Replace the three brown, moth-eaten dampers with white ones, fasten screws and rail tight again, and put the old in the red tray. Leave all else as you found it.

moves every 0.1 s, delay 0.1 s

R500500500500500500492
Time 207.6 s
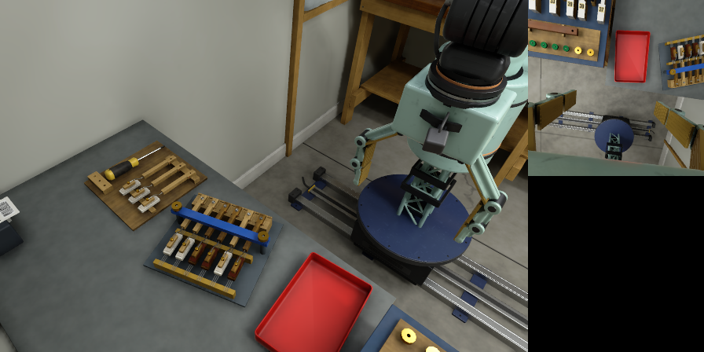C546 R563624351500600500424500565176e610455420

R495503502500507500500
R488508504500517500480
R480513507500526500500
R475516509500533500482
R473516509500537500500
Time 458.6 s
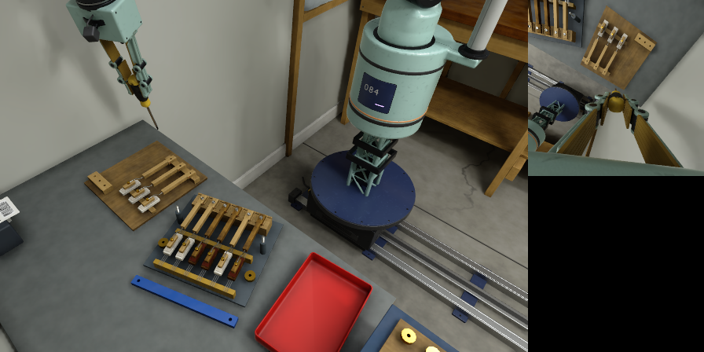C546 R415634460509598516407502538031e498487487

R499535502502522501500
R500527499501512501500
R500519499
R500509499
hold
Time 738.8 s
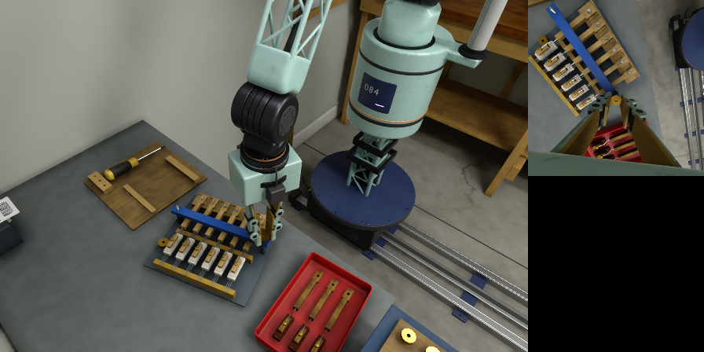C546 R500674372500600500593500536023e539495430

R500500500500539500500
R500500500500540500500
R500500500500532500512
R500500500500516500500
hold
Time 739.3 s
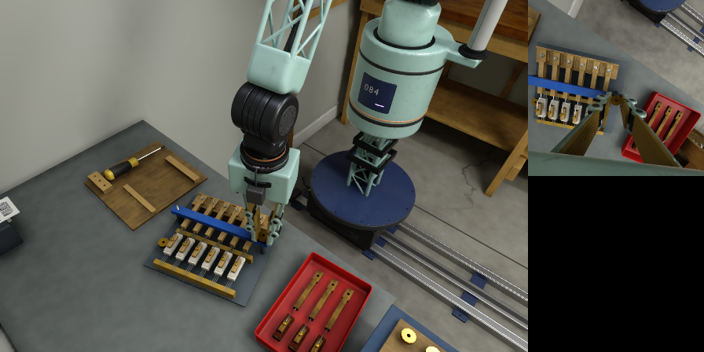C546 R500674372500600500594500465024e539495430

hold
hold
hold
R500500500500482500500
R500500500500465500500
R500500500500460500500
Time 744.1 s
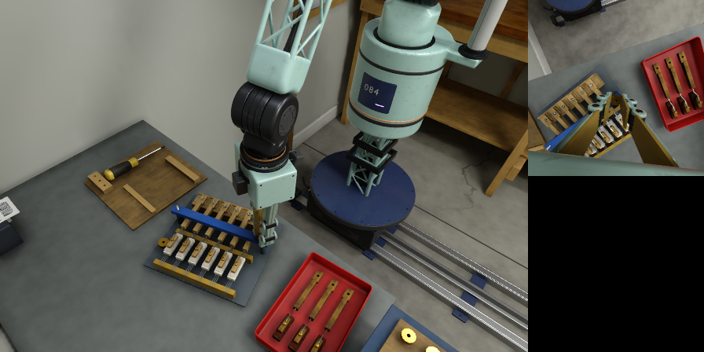C546 R500674372500600500539500408023e539495430

R500500500500539500500
R500500500500539500500
R500500500500538500500
R500500500500538500500
R500500500500539500500
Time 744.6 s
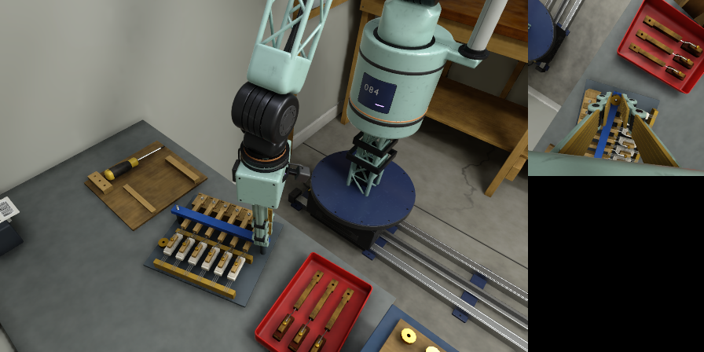C546 R500674372500600500470500405023e539495430

R500500500500539500500
R500500500500539500500
R500500500500539500500
R500500500500539500500
R500500500500539500500
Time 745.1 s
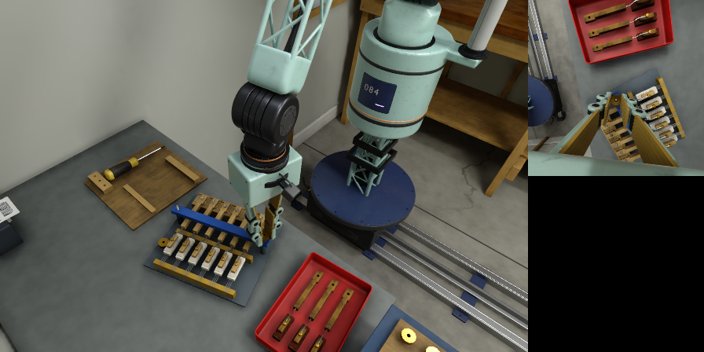C546 R500674372500600500413500451023e539495430

R500500500500539500500
R500500500500539500500
R500500500500539500500
R499500500500540500500
R499500500500540500500
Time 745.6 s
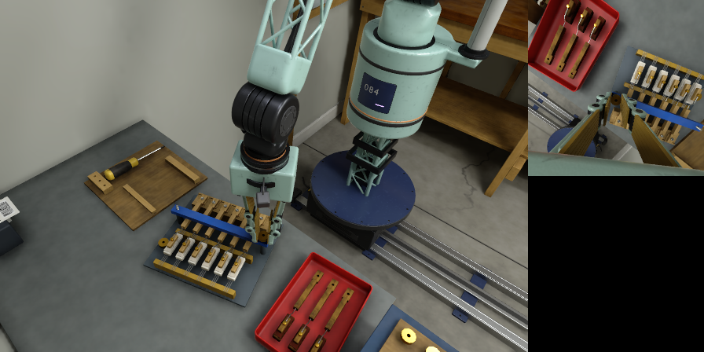C546 R500674372500600500403500524023e539495430

R499500500500540500500
R499500500500540500500
R499500500500540500500
R499500500500540500500
R499500500500541500500
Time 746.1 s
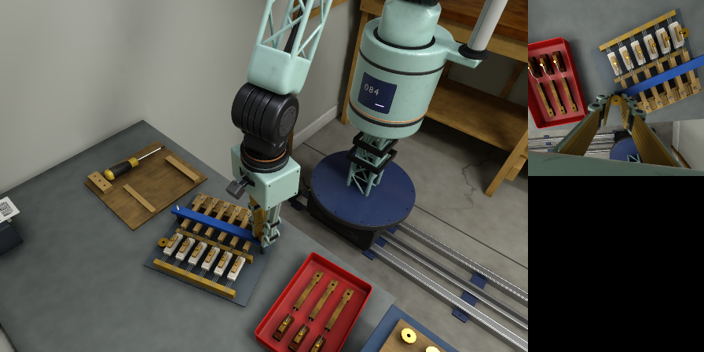C546 R500675372500600500448500586023e539495430

R499500500500541500500
R499500500500540500500
R499500500500540500500
R499500500500540500500
R499500500500540500500
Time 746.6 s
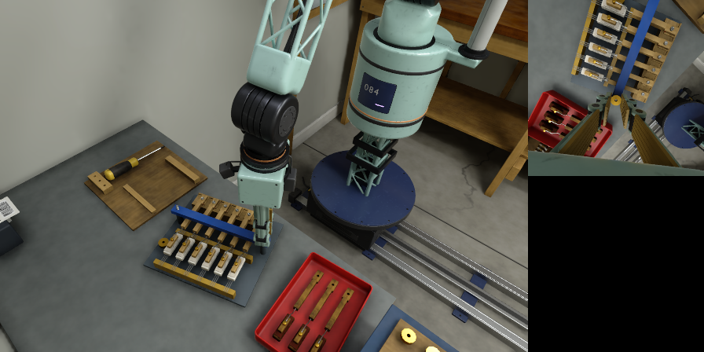C546 R500675372500600500524500597023e539495430

R499500500500540500500
R499500501500539500500
R499500501500539500500
R499500501500539500500
R499500501500539500500
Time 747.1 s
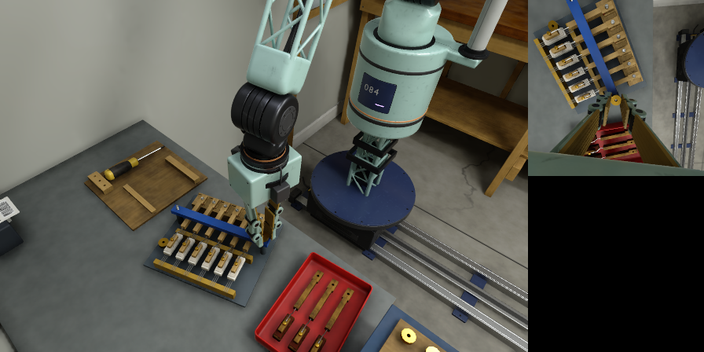C546 R500675372500600500585500553023e539495430

R499500501500539500500
R499500501500539500500
R500500501500539500500
R500500501500535500512
R500500501500520500500
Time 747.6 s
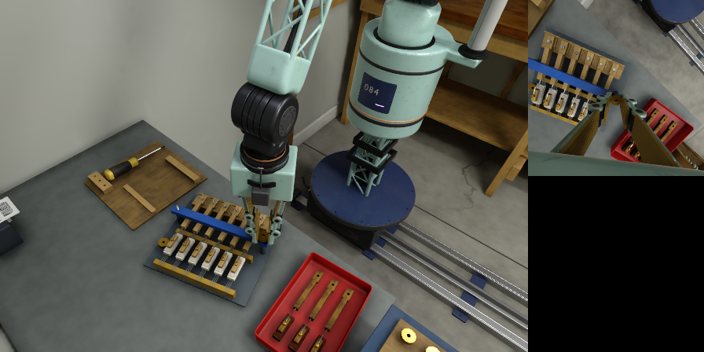C546 R500675372500600500598500480023e539495430

R499500501500506500500
hold
hold
hold
R501500499500482500500
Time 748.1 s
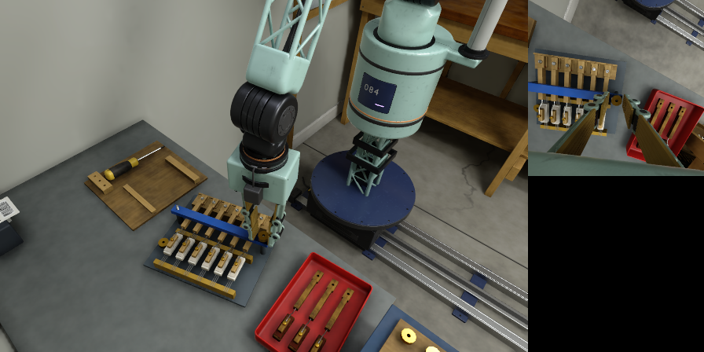C546 R500675373500600500593500463035e539495430

R501500499500465500500
R500500500500460500500
R500500500500460500500
R500500500500461500500
R500500500500461500500
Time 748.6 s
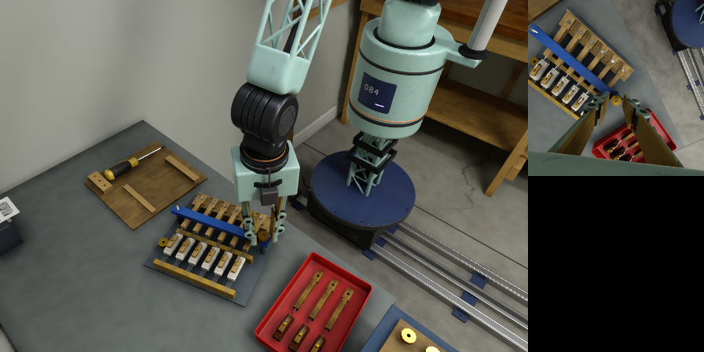C546 R500675372500600500596500527035e539495430

R500500500500461500500
R500500500500461500500
R500500500500461500500
R500500500500461500500
R500500500500461500500
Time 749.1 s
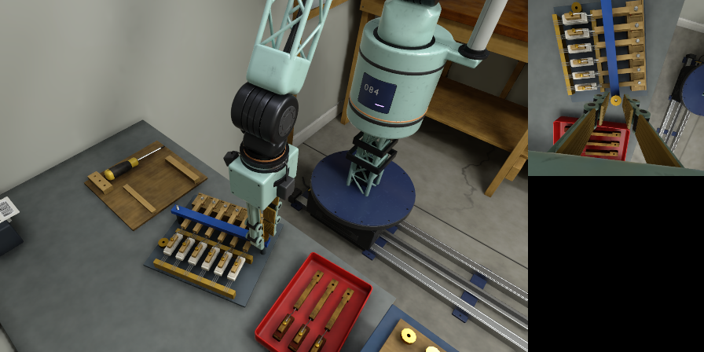C546 R500675372500600500552500586035e539495430

R500500500500462500500
R500500500500462500500
R500500500500461500500
R500500500500461500500
R500500500500461500500
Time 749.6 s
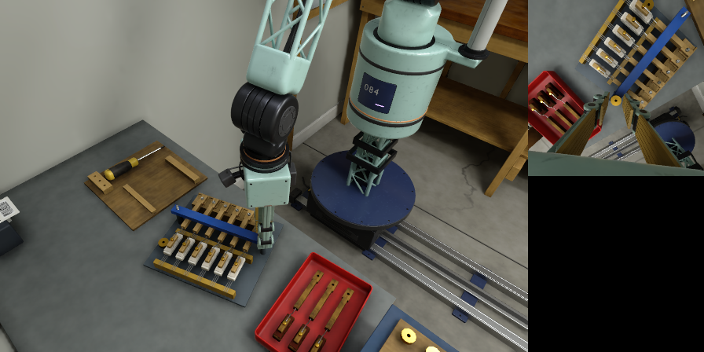C546 R500675372500600500479500598035e539495430

R500500500500461500500
R500500500500461500500
R500500500500462500500
R500500500500462500500
R500500500500460500500
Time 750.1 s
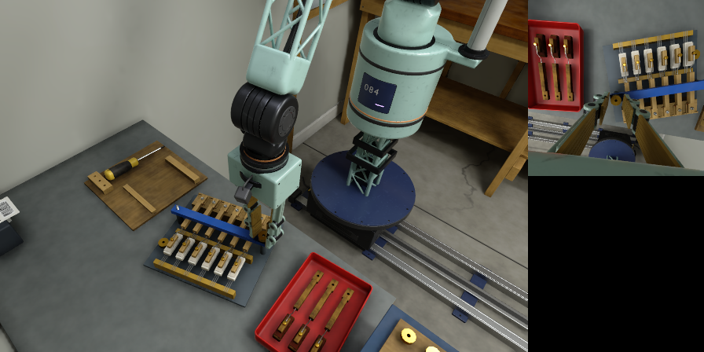C546 R500675372500600500418500557035e539495430

R500500500500459500500
R500500500500460500500
R500500500500460500500
R500500500500460500500
R500500499500460500500
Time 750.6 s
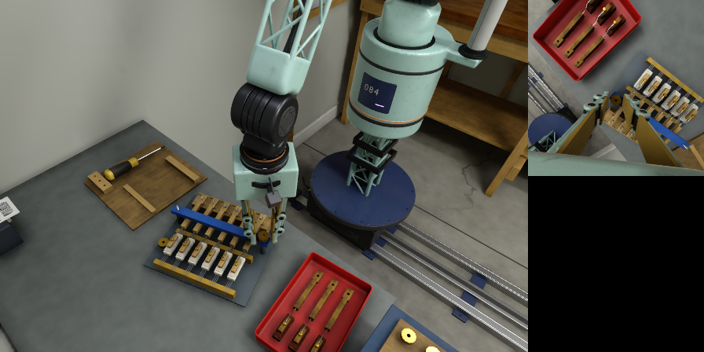C546 R500675372500600500401500483035e539495430

R500500499500461500500
R500500500500461500500
R500500500500461500500
R500500500500461500500
R500500500500461500500
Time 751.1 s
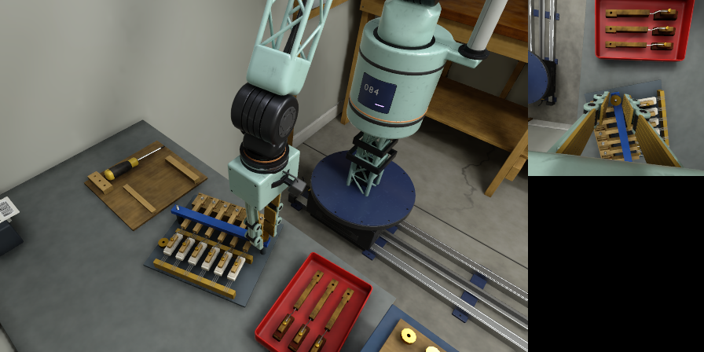C546 R500675372500600500441500420035e539495430

R500500500499461500500
R500500500499462500500
R500500500500461500500
R500500500500461500500
R500500500500463500479
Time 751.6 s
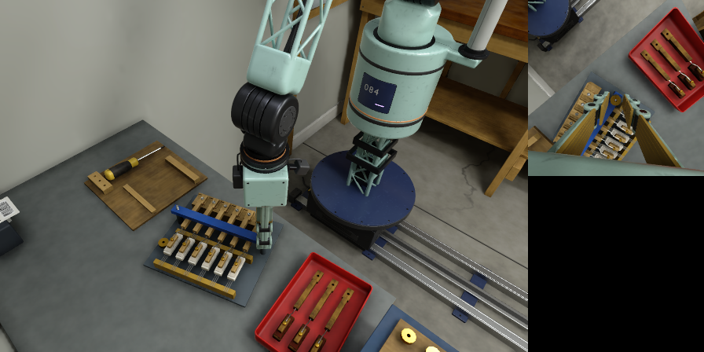C546 R500675372500600500512500401035e539495430

R500500500500477500500
R500500500500492500500
hold
hold
hold
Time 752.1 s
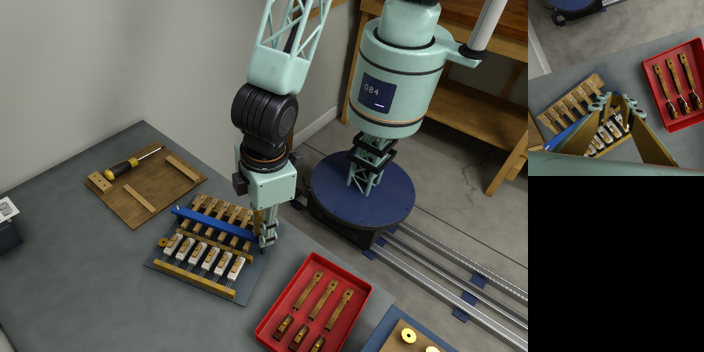C546 R500675372500600500540500408023e539495430

hold
hold
R500499500500517500500
R500499500500534500500
R500499500500539500500
R500499499500539500500
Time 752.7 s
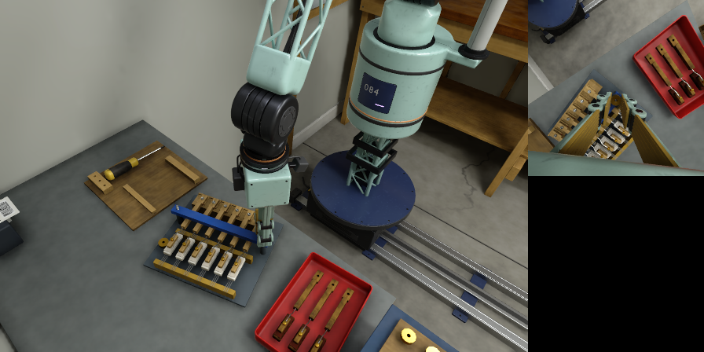C546 R500675372500600500508500400023e539495430

R500499499500539500500
R500499499500538500500
R500499499500539500500
R500499499500539500500
R500499499500539500500
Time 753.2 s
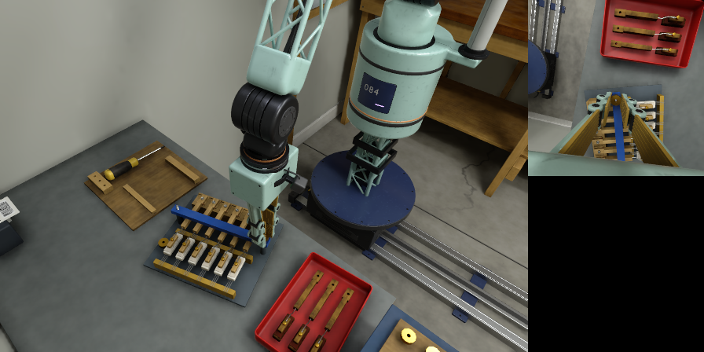C546 R500675372500600500437500422023e539495430

R500499499500540500500
R500499499500540500500
R500499499500540500500
R500499499500540500500
R500499499500540500500
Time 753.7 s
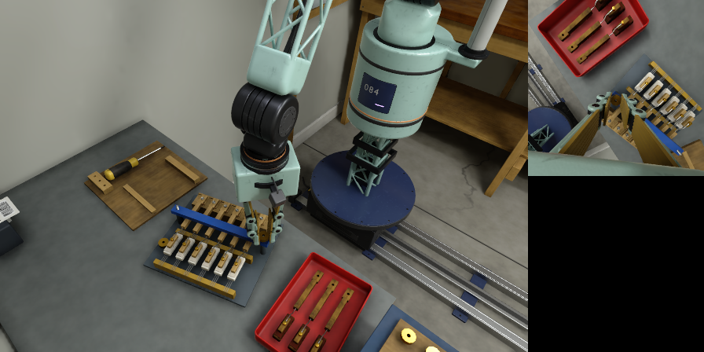C546 R500675372500600500401500488023e539495430

R500499499500540500500
R500499499500541500500
R500499499500541500500
R500499499500539500500
R500499499500539500500
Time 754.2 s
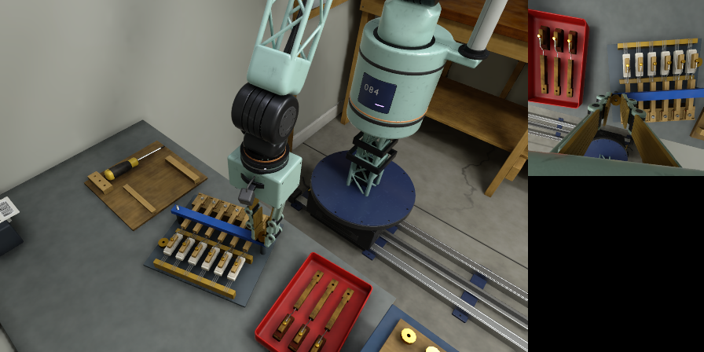C546 R500675372500600500421500562023e539495430

R500499499500539500500
R500499499500539500500
R500499499500538500500
R500499499500539500500
R500499499500539500500
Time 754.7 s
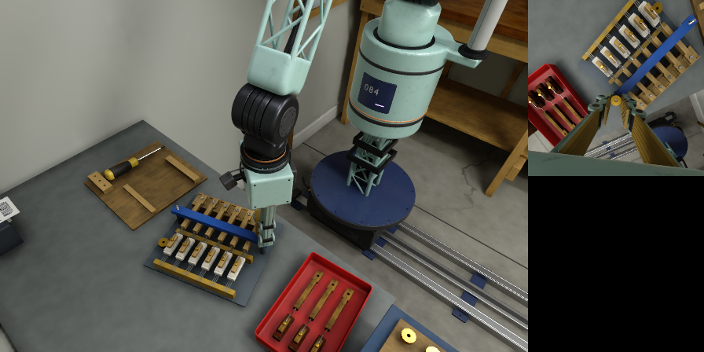C546 R500675372500600500477500597023e539495430

R500499499500538500500
R500499499500539500500
R500499500500539500500
R500499500500539500500
R500499500500539500500
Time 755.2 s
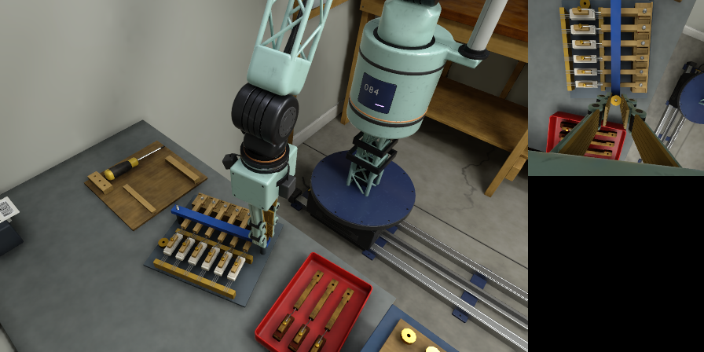C546 R500675372500600500556500583023e539495430

R500499500500539500500
R500499500500539500500
R500499500500539500500
R500499500500539500500
R500499500500538500500
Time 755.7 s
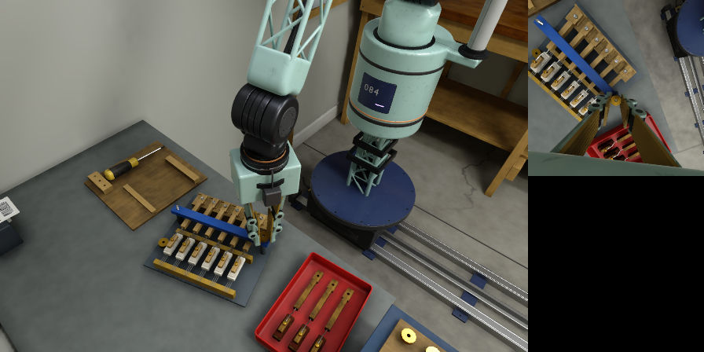C546 R500675372500600500598500521023e539495430

R500499500500539500500
R500499500500537500512
R500499500500524500500
hold
hold
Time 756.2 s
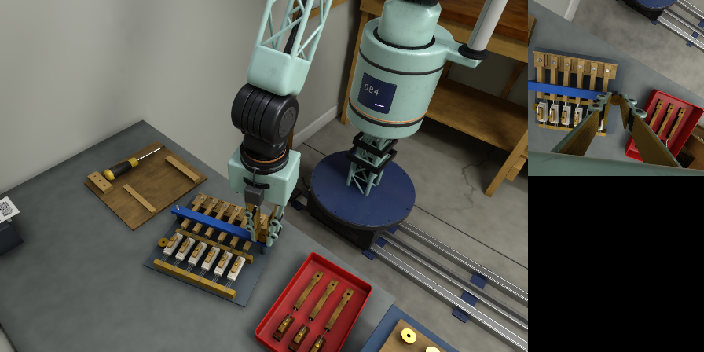C546 R500675372500600500593500464023e539495430

hold
hold
R500500500500500500500
hold
hold
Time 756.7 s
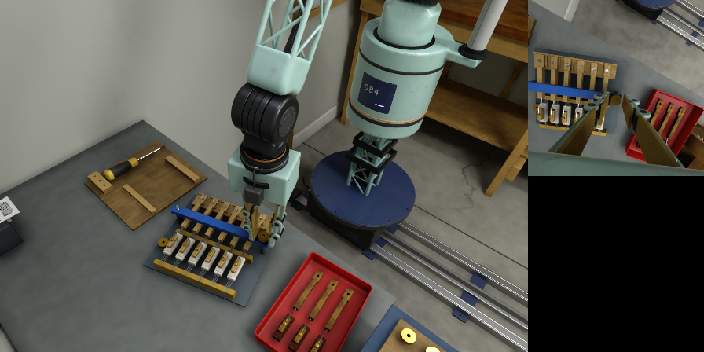C546 R500675372500600500593500463035e539495430

hold
R500500500500483500500
R500500500500466500500
R500500500500461500500
R500500500500462500500
R500500500500462500500
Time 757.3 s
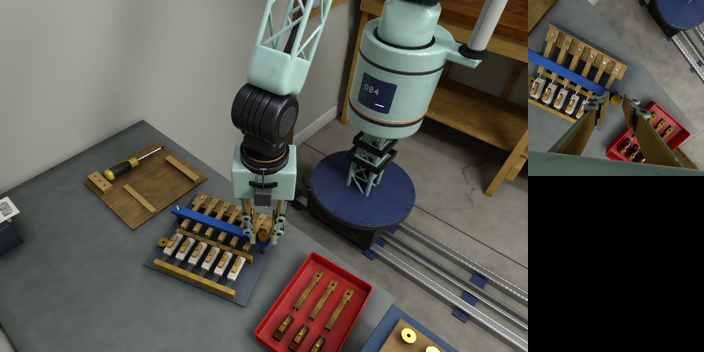C546 R500675372500600500600500503035e539495430

R500500500500461500500
R500500500500461500500
R500500500500461500500
R500500500500461500500
R500500500500461500500
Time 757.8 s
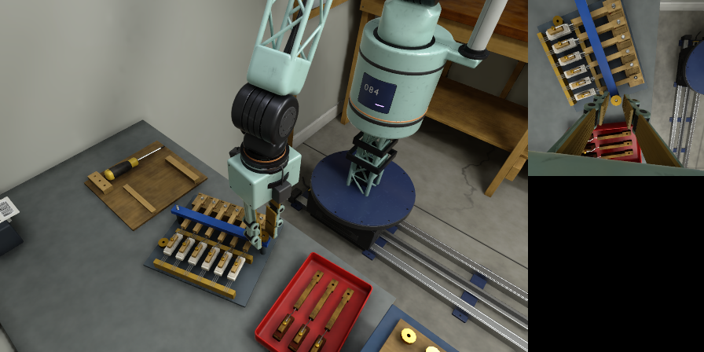C546 R500675372500600500571500571035e539495430

R500500500500461500500
R500500500500461500500
R500500500500461500500
R500499500500462500500
R500499500500462500500
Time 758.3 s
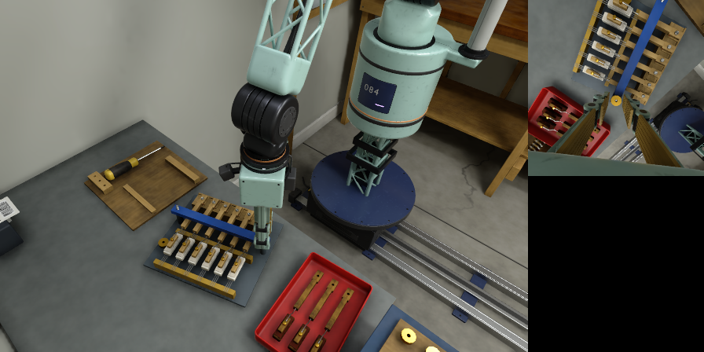C546 R500675372500600500502500600035e539495430

R500500500500461500500
R500501500500461500500
R500500500500461500500
R500500500500461500500
R500500500500461500500
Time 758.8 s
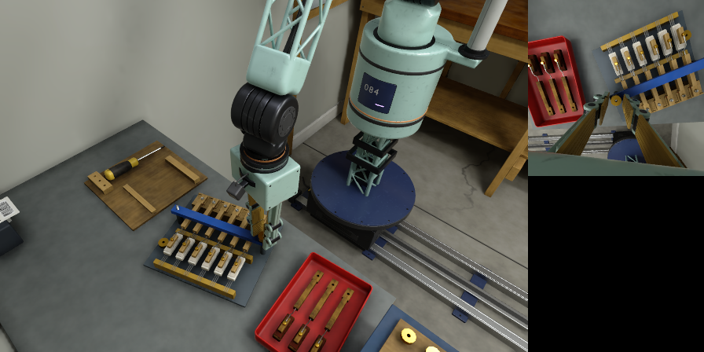C546 R500675372500600500434500575035e539495430

R500500500500460500500
R500500500500460500500
R500500500500460500500
R500500500500460501500
R500500500500460501500
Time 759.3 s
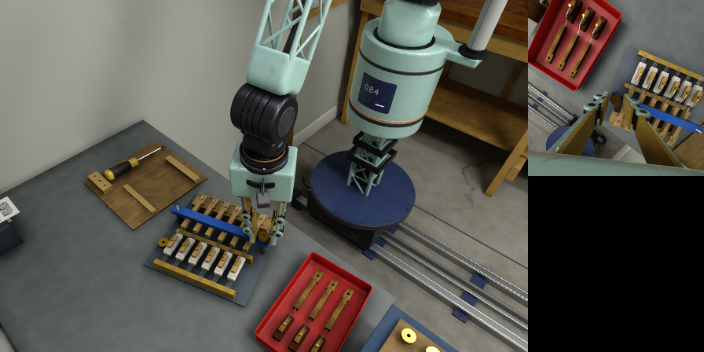C546 R500675372500600500401500515035e539495430

R500500500500460500500
R500500500500460500500
R500500500500460500500
R500500500500460500500
R500500500500461500500
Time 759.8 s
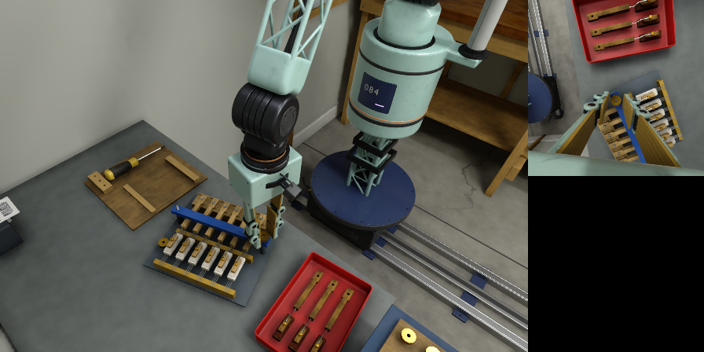C546 R500675372500600500424500435035e539495430

R500500500500462500500
R500500500500462500500
R500500500500461500500
R500500500500461500500
R500500500500461500500
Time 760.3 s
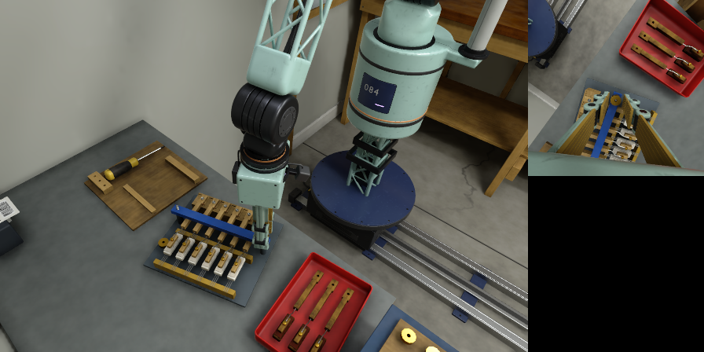C546 R500675372500600500489500401035e539495430

R500500500500463500479
R500500500500476500500
R500500500
hold
hold
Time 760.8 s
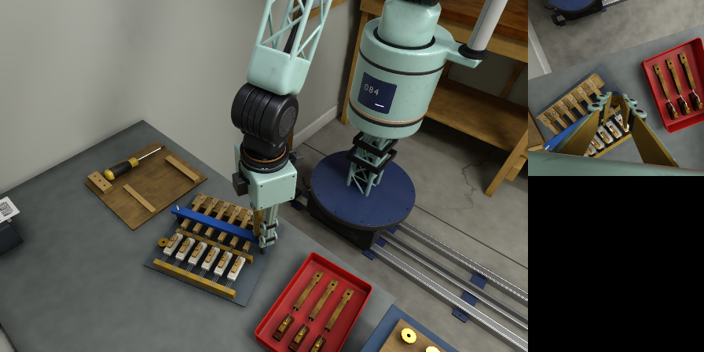C546 R500675372500600500540500409023e539495430

hold
R500500500500517500500
R500500500500534500500
R500500500500539500500
R500500500500539500500
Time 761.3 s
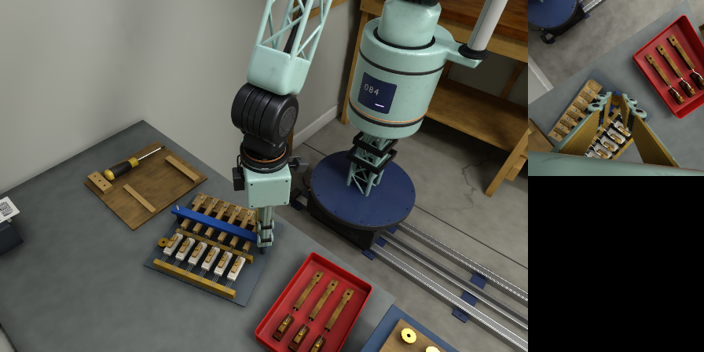C546 R500675372500600500507500400023e539495430

R500500500500539500500
R500500500500539500500
R500500500500539500500
R500500500500539500500
R500500499500539500500
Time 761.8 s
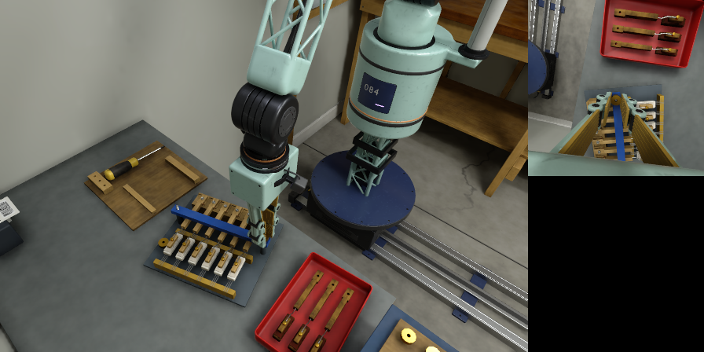C546 R500675372500600500443500418023e539495430

R500500499500539500500
R500500500500539500500
R500500500500539500500
R500500500500540500500
R500500499500539500500
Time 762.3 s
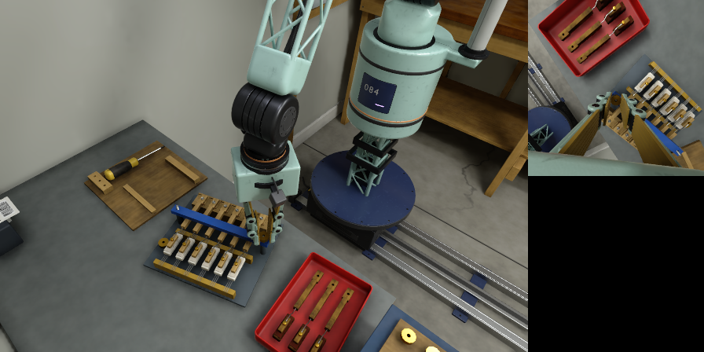C546 R500675372500600500401500487023e539495430

R500500499500539500500
R500500499500539500500
R500500500500539500500
R500500500500539500500
R500500500500539500500
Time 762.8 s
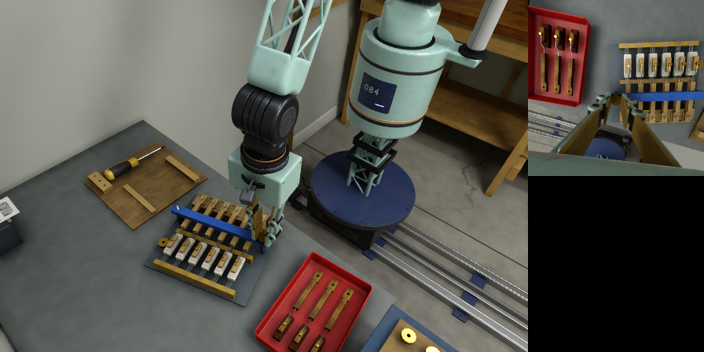C546 R500675372500600500419500559023e539495430

R500500499500539500500
R500500499500539500500
R500500500500539500500
R500500500500539500500
R500500500500539500500
